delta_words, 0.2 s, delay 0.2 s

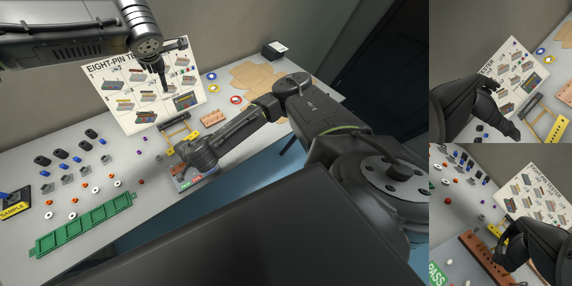R -117 541 254, -5 100 6, -68 -8 73, 0, tips 15 31 90, 16 44 92, 5 37 53, -8 35 47, -18 35 43. L -165 314 419, 0 100 0, 40 0 -91, 81, tips 13 10 103, 18 -89 104, 3 -90 105, -11 -90 102, -24 -88 86. Base. Camera 1435, 0 86 51, 100 0 0

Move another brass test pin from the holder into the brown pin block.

R right 3 down 19 near 3 tipright 1t501504498i501495497m500500500r500500500l500500500 L right 0 tipaway 0
